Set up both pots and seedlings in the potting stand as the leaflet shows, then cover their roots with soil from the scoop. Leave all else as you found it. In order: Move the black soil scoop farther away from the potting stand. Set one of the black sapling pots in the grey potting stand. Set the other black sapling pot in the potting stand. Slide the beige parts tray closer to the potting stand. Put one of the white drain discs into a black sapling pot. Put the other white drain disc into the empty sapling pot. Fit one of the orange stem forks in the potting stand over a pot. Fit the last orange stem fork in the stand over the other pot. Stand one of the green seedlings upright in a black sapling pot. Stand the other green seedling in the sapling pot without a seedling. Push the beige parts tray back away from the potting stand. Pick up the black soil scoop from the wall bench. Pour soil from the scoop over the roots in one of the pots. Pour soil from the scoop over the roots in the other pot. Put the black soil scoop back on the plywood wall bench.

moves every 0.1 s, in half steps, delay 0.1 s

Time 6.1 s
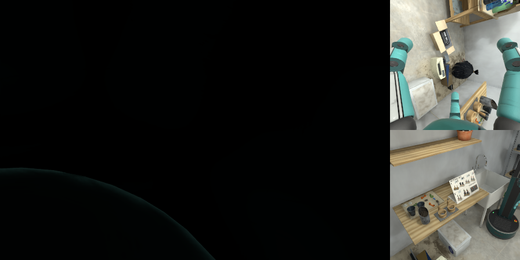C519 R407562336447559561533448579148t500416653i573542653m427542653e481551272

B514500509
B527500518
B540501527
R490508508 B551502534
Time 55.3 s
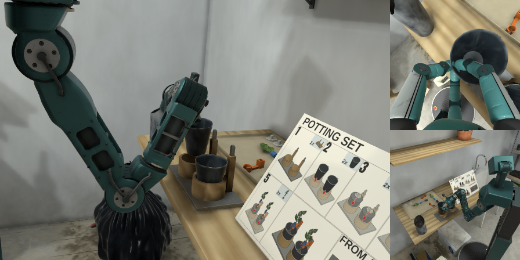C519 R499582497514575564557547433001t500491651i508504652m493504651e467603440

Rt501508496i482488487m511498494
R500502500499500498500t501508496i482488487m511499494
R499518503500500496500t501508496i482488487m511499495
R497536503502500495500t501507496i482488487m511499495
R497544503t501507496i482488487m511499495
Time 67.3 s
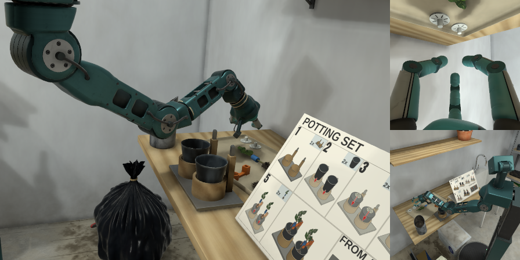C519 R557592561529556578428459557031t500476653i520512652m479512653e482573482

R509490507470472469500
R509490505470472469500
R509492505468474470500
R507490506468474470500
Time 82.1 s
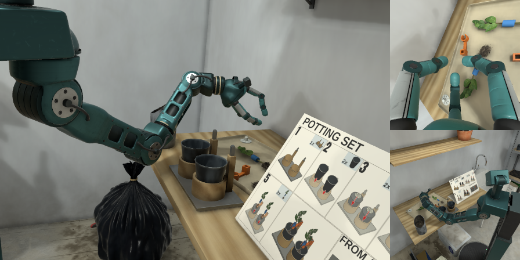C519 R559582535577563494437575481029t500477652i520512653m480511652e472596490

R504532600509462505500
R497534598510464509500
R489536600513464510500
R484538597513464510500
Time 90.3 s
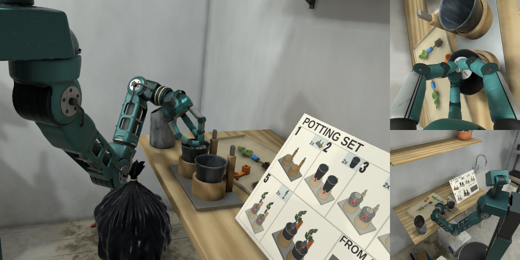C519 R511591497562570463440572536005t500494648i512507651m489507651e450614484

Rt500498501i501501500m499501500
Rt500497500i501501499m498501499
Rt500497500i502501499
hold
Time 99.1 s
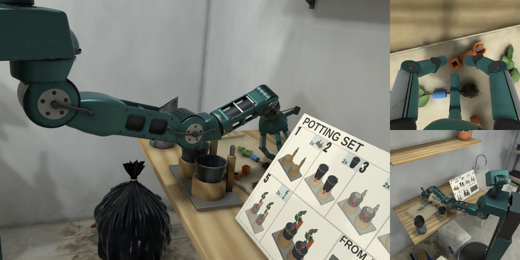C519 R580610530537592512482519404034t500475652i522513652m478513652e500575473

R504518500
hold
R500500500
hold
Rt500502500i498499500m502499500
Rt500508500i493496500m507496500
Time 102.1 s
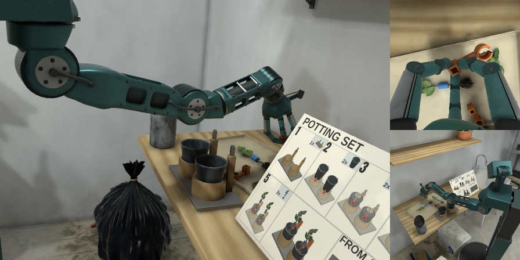C519 R581595530537592512482520404016t500483651i512507650m484509651e501559473

R500466500i497497498m509491494e499466498
R500466500t500508496m509490494e499468498
R500468500m509490494e499470498
R500470500i497497499m510490494e497472499
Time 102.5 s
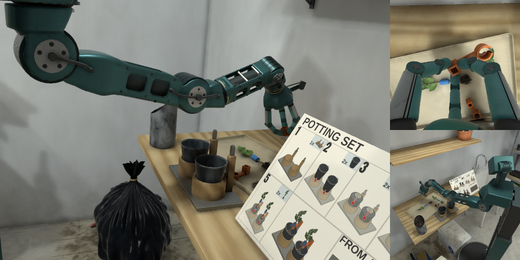C519 R581588530537592512482520404016t500483651i512507650m484509651e501551473

R500470500i497498499m510490494e497472499
R500470500m510490494e497470499
R500470500i497497498m510490493e497470499
R500470500i497497498m510490493e499470498
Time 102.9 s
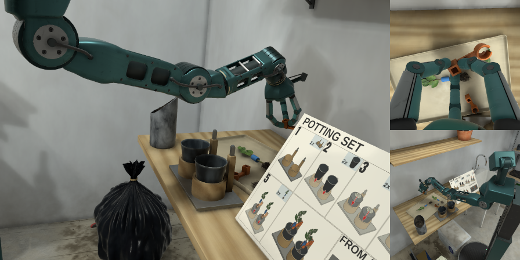C519 R581582530537592512482520404017t500483651i513507651m485509651e501545473

R500470500i497497498m510490493e499470498
R500468500t499509496i498498499m509490494e499470498
R500472500i498498499m509490494e497472499
R500472500i498498499m509490494e497472499
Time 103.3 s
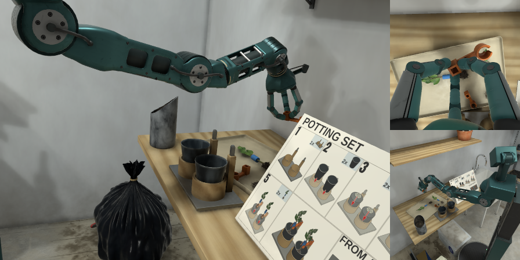C519 R581575530537592512482520404017t500483651i513507651m485509651e501538473

R500472500i498498499m509489494e497472499
R500470500i498498499m509489494e497472499
R500470500t499509496i498498499m509489494e497472499
R500470500t499509496i498498499m509489494e497472499
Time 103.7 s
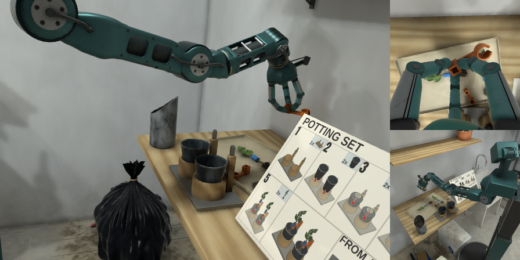C519 R581569530537592512482520404017t500483651i513507651m485509651e501532473

R500472500i498498499m509489494e497472499
R500472500i498498499m509489494e497472499
R500470500i498498499m509489494e497470499
R500468500i498498499m509489493e497470499
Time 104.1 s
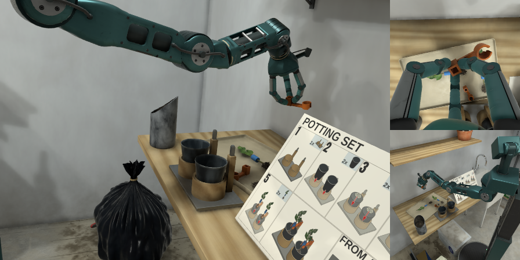C519 R581563530537592512482520404017t500483651i513507651m485509651e501526473

R500472500t499509495i498498499m509489493e497472499
R500472500t499509495i498498499m509489493e497472499
R500470500i499498499m509489493e497470499
R500468500t499509496i499498499m510489494e497470499
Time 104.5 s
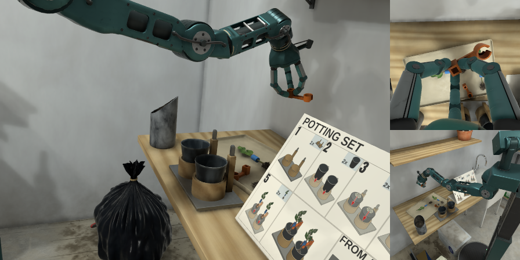C519 R581556530537592512482520404017t500483650i513508651m484509651e501520473

R500470500t499509496i499498499m510489494e497470499
R500470500t499509496i498498499m510489494e497470499
R500470500t499509496i498498499m510488493e497470499
R500472500t499509496i499498499m510488493e497470499
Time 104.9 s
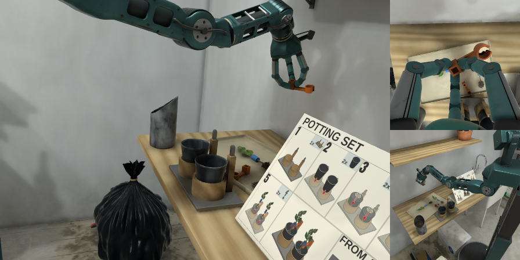C519 R581550530537592512482520404017t500483650i513508651m484509651e501513473

R500478500t499509496i499498499m510488493e497472499
R498486501t499509496i499498499m510488493e497480499
Ri499498499m510488493e497492497
Rt499509496i499498500m510488493
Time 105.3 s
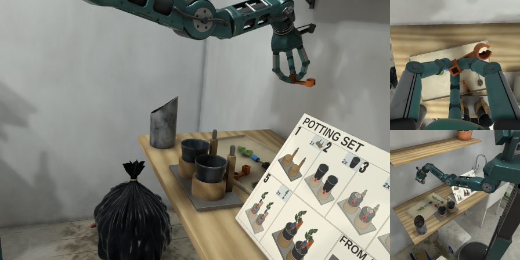C519 R581546530537592512482520404017t500483651i513508651m484509651e500507473

Rt499509496i499498500m510488493
Ri499498499m510488493
Rt499509496i499498499m510488493
R502500499498498496500t499509496i499498499m510488493
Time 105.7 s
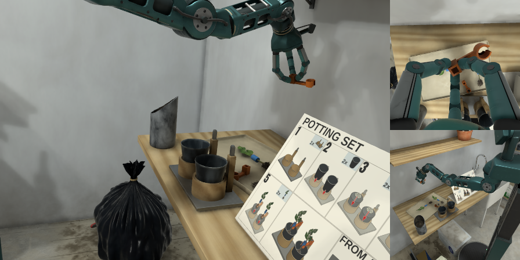C519 R581546530537592512482520404017t500483651i513508651m484509651e500507473

R500506494490490491500i499498499m510488493
R498514490479484487500i499498499m510488493
R498520486472476483500i499498499m510488493
R498522484466470479500t499509496i499498500m510488493
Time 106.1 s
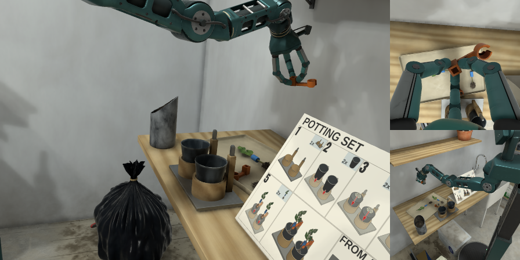C519 R581548529543590506492511401017t500483651i513508651m484509651e499509474

R498522484465468478500t499509496i499498500m510488493
R498520484463468478500t499509495i499498499m510488493
R496518484464468480500t499509496i499498499m510488493
R497516486465466482500t499509496i499498499m510488493
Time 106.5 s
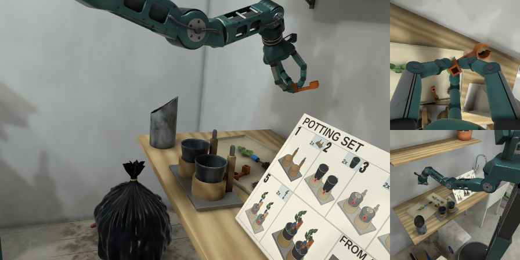C519 R581552525557582495515483403017t500483650i513508651m484509651e497513475

R497514486465466482500t499509496i499498500m510488493
R497514488465464482500t499509496i499498500m510488493
R495514489465464484500t499509495i499498499m510488493
R495512489464464487500t499509496i499498499m510488493
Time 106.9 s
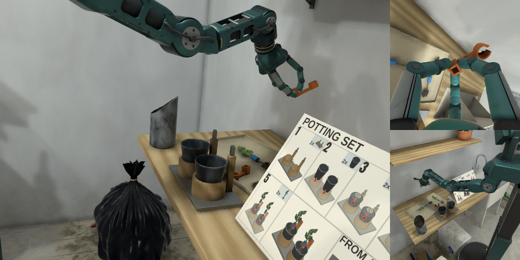C519 R581555522569571491536456418017t500483650i513508651m484509651e494518475

R494512490464464487500t499509496i499498499m510488493
R494512490464464487500t499509496i499498499m510488493
R494512490465464488500t499509496i499498499m510488493
R494512490464464491500t499509496i499498499m510488493
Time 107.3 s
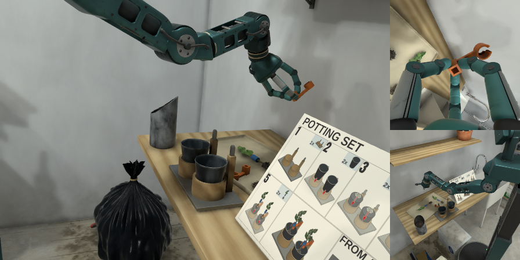C519 R580558520578562494549433445017t500483650i513508651m484509651e491522475

R494512490464462491500t499509496i499498500m510488493
R491514489465462493500t499509496i499498500m510488493
R489514489465462495500t499509496i499498500m510488493
R488512487465462495500t499511495i498497498m511488492
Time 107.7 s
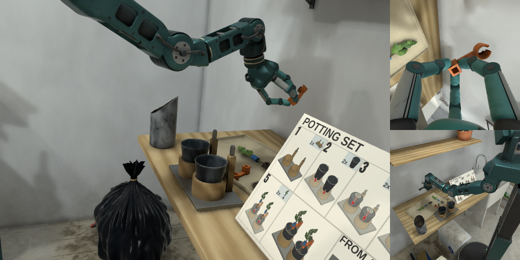C519 R578561517582557502556419480017t500483650i513508651m484509651e489526475

R488514486464462495500t499510496i499497499m511488493
R488514486464462497500t499511495i497496498m512487492
R488512486465460499500t499512494i495495497m514486490
R489512485468466500500t499513493i494494496m515485489
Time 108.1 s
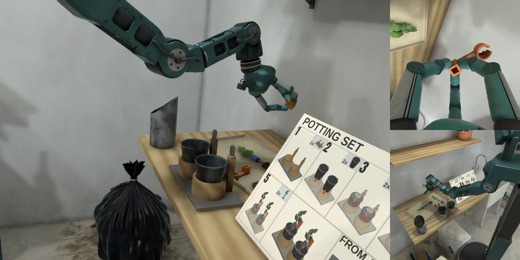C519 R575563515582556511554418518016t500483651i513507651m485509651e486530473

R494508490481482501500t499513493i494495497m515485489
Rt499511495i499498500m512487492
Rt499509496i500499500m510488493
Rt499509495i500498499m510488493
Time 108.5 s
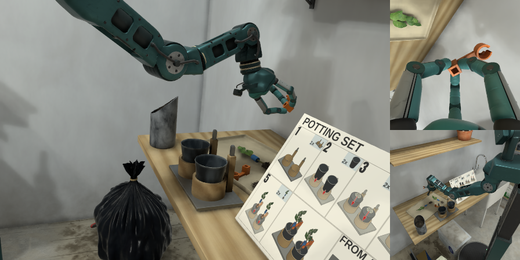C519 R574565513580558515551421534016t500483651i513507651m485509651e485532473

R497500497496496500500t499509495i499498499m510488493
R492506490483480500500t499509495i499498499m510488493
R484512483473466502500i499498499m510488493
R482514477467462505500t499510496i499498500m510488493
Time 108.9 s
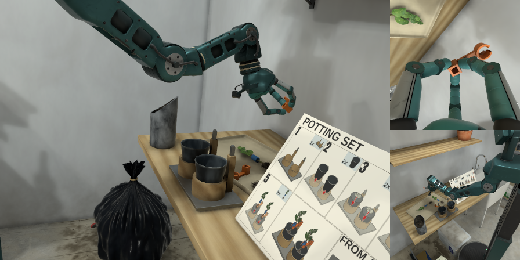C519 R573566512578560517547425546017t500483650i513508651m485509651e485533472

R480512478466462505500t499511495i497496499m512487492
R480510478464460508500t499513494i495495497m514486490
R479510476465460510500t499513493i493494496m515485489
R477508475465462510500t499513493i494495496m515485489
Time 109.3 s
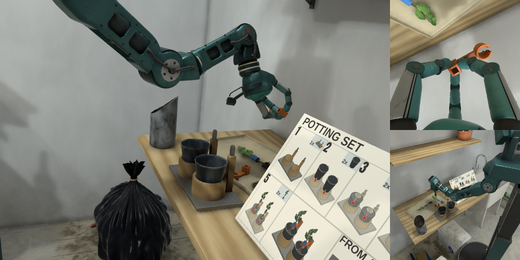C519 R568569507568569523533443575016t500483650i512507651m485509651e483536470

R475508476466462512500t499513493i495495497m515485489
R473508476467460514500t499513493i495495497m515485489
R472506475467462514500t499513494i495495497m515485489
R470506473467462515500t499512494i496495497m515485489
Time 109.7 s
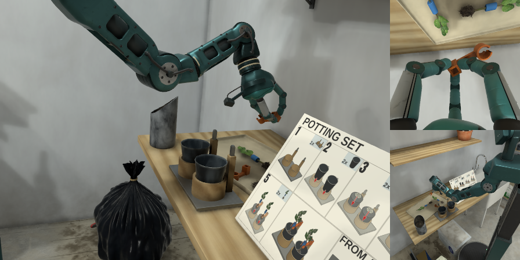C519 R562571502554581523512466593015t500484650i512507650m485509651e482538469

R468506474468462517500t499513493i496495497m515485489
R467504472466462518500t499513493i496496497m515485489
R466504471467462520500t499513493i496496497m515484489
R464504469468464522500t499513494i496496498m515484489
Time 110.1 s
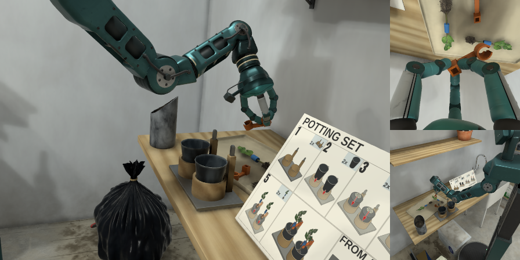C519 R555572496538591515487490599016t500484650i512507650m485509650e481540468

R464502469468466522500t499512494i496496498m514485489
R464500469466464523500t499512494i496496498m514485489
R463500468467464524500t499513493i496496497m515484489
R460500466468466526500t499513494i496496498m514484490
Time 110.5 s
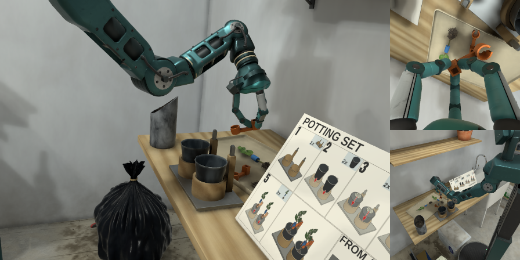C519 R546572488519598499461509592016t500483650i512507650m485509650e479541468

R462496466468468526500t499512494i497496498m513485490
R464494465468468526500t499508496i501498500m509489494
R463492463468468528500t499509496i500498500m510489494
R466492464468472528500t499509496i500498500m510489494
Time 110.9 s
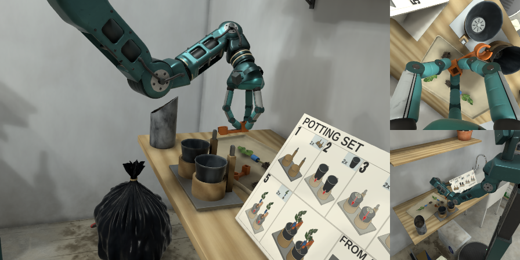C519 R538572480502598478438519576016t500483650i513508651m485509650e477542468

R473500470473476524500t499509495i500498499m510488493
R482524482483484516500t499510495i499498499m510488493
R492536490t499509496i499498499m510488493
R497524497t499509496i499498500m510488493
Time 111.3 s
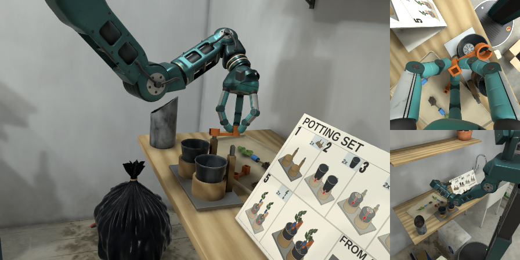C519 R532574474493592462424519562017t500483650i513508651m485509651e475544468

R500508500500500500500t499509496i499498500m510488493
Rt499509496i499498500m510488493
Rt499509496i499498499m510488493
R500500500502500499500t499509496i499498499m510488493
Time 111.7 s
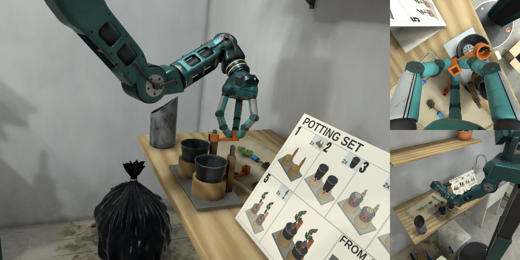C519 R532576474493592462424519562017t500483650i513508651m485509651e474545467

R499500498507500501500t499509496i500498499m510488493
R500500496513500501500t499509496i500498499m510488493
R500500496515500500500t499509496i500498499m510488493
R501500497515500500500t499509495i499498499m510488493
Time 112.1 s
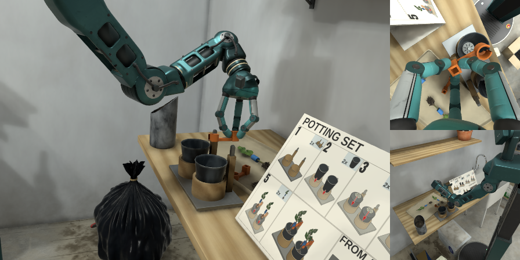C519 R532576474492594468424515563017t500483650i513508651m485509651e474546466

R501502497515500500500t499510496i499498500m510488493
R499502498516500502500t499509496i499498500m510488493
R499502498514500503500t499509496i499498500m510488493
R500500496513500501500t499509495i499497499m510488493
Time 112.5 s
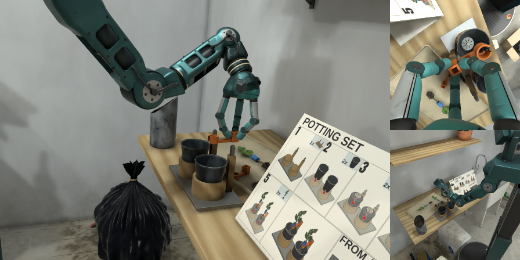C519 R532576474491597479424507564017t500483651i513508651m485509651e474548463

R500502496513500501500t499509496i499497499m510488493
R500502496513500501500t499509496i500498499m510488493
Rt499509496i500498499m510488493
Rt499509495i500498499m510488493
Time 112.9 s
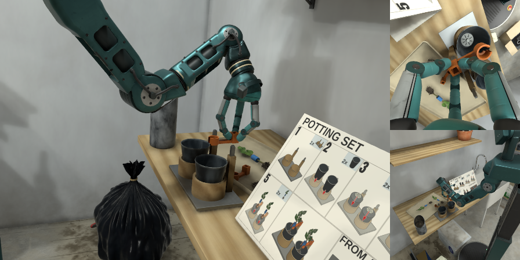C519 R532577473491599489424500565017t500483651i513508651m485509651e474549460

Rt499509495i500497499m510488493
Rt499509496i500497500m510488493
R499502503t499509496i500497500m510488493
R498510501501500497500t499509496i499497500m510488493
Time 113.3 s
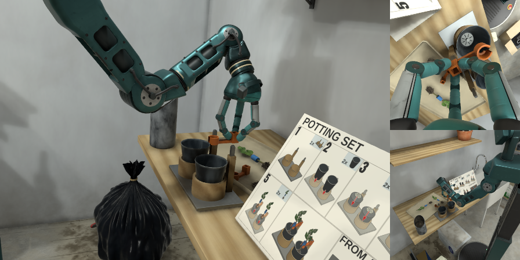C519 R532577473491599489424500565017t500483650i514508651m485509651e474549460

R498516501503498497500t499509496i499497499m510489493
R500520500t499509496i500497499m510489493
R500524500t499509496i500497499m510488493
R500526500t499509496i500498499m510489493
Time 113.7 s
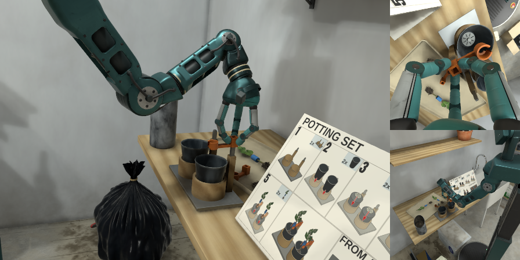C519 R532581473492599490423501564017t500483650i513508651m485509651e472550459

R500524500t499509496i500497499m510489493
R500524500t499510495i500497499m510489493
R500522500t499510496i500497500m510489494
Rt499509496i500497500m510489494
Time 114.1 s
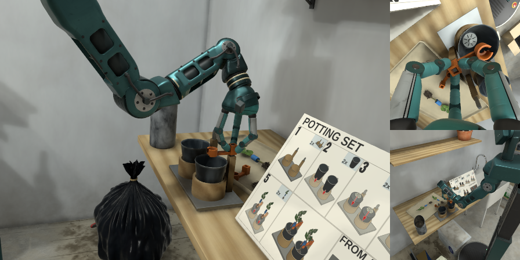C519 R532586473492599490423501564017t500483650i513508651m485509651e471552458

Rt499509496i500497500m510489493
R500502500t499510496i500497500m510488493
Rt499510495i499497499m510488492
Rt499507497i499498499m507492495
Rt500501499i500499500m502498499
Rt500499500i501500500m499500500
Rt500498500i502501500m499501500
Rt500498500i503502500m499501500
Rt500498500m498501500
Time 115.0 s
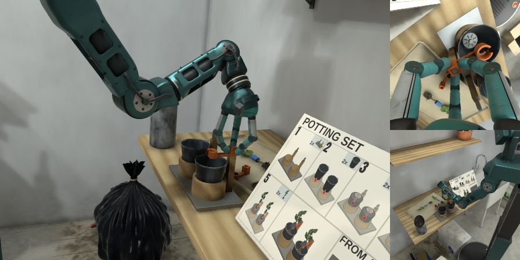C519 R532587473492599490423501564019t500481651i513508650m483510651e470552457

Rt500498500i503502501m498501500
Rt500499500i503502501
Rm501500500
Ri503502501m501500500
hold
Ri502501501
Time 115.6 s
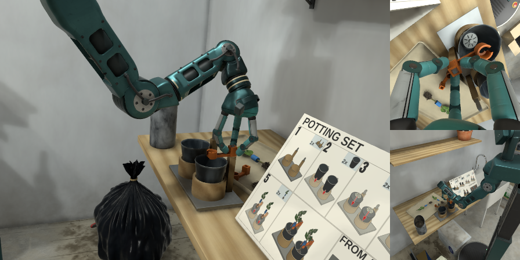C519 R532587473492599490423501564025t500479651i517510651m482511651e471552457

hold
hold
hold
hold
hold
hold
hold
Ri500500501
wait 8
R501478502
R502456506499498498500
R508460519502486495500t500499501i502501500m499501501
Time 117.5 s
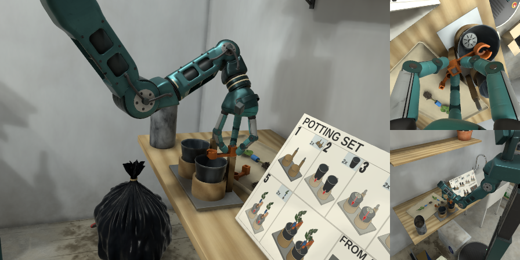C519 R532585473492599490423501564025t500479651i517510652m482511651e471552458

R513480531503474490500t500498501i503502500m498501501
R516502543502462488500t500497501m498501501
R516520550503454486500m498501501
R517528553505452485500i501501501
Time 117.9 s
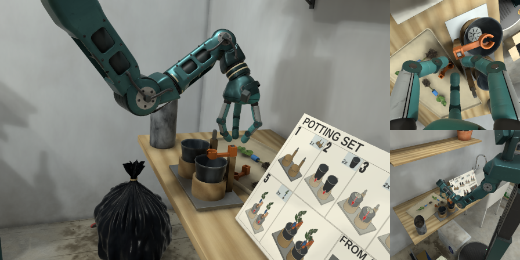C519 R535580480500600490413505550029t500477652i520511652m480511652e470551460

R519530553504452483500
R519530553504452483500
R519530551504452483500
R519530551507452484500
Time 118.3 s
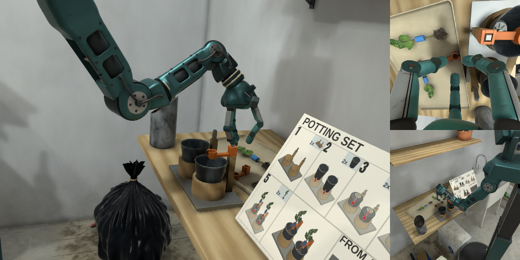C519 R539586491514599495402515516032t500476652i521512653m479512652e465554459

R519532551507454484500
R519536546505458485500
R518540540504462488500
R515544526503474492500
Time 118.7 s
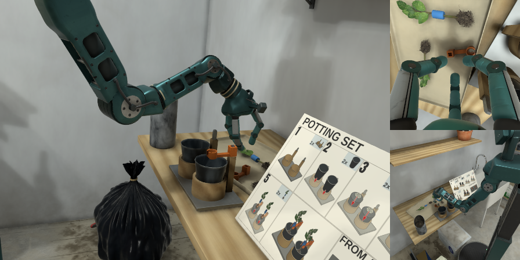C519 R544593502525597504405525484032t500476652i521512653m479512652e462556457

R512544513502488495500
R506528504
R502510499502500499500
hold
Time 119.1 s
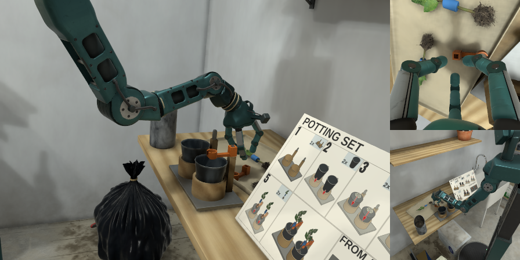C519 R547601506528596508408529472032t500476652i521512653m479512652e462556456

hold
R505520502
R508540503
R508544503
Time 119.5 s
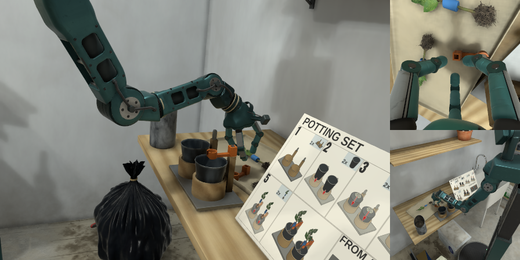C519 R547603506528596509408529473032t500476652i521512653m479512652e462556456

R507540501
R507536501
R505532502
R503518501
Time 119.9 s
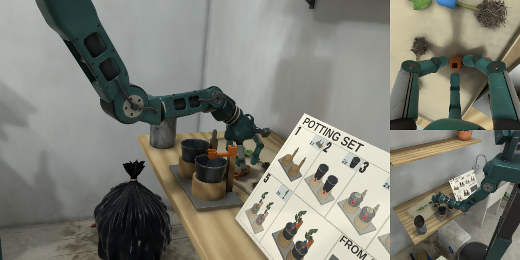C519 R549612507528596508408529473032t500476652i521512653m479512652e464555457

hold
R500500500
hold
Rt500502501i497498500m502499500
Rt500507501i492495500m507496500
Rt500511500i490494500m510494500
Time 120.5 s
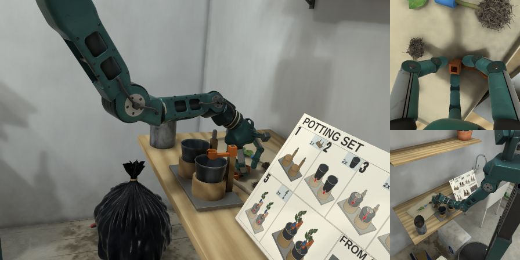C519 R549614507528596509408529473031t500476652i521512653m480512652e464555458

Rt500505498i494496497m506497498
Rt500508495i488493493m512493493
Rt500514492i481489488m518490488
Ri481489489m518489489
